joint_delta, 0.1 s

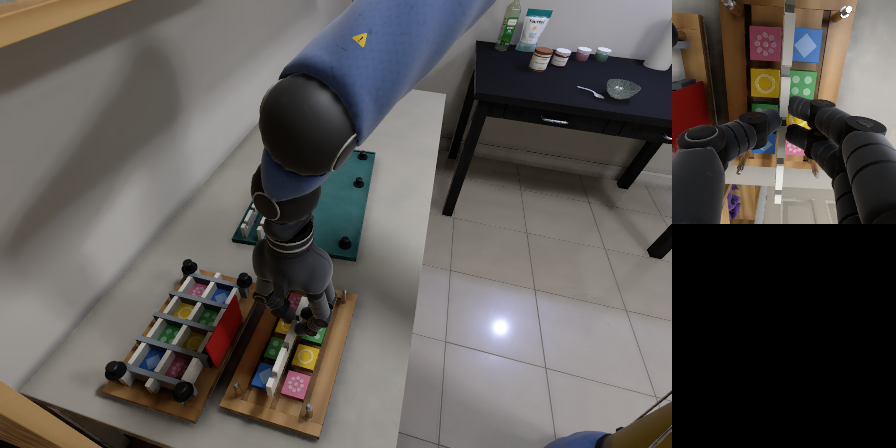R joints 15 121 -49 105 -52 21 -16, 377 -869 106, 0 0 -100, -37 93 0, 3, tips 0 -14 176, 15 11 179, -15 12 178. Torso joints 623. Base. Camera 598 -643 623, -58 -41 -70, -60 80 3

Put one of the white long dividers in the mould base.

R504492488508513471512497t500509497i500492497m500494498 B500500500
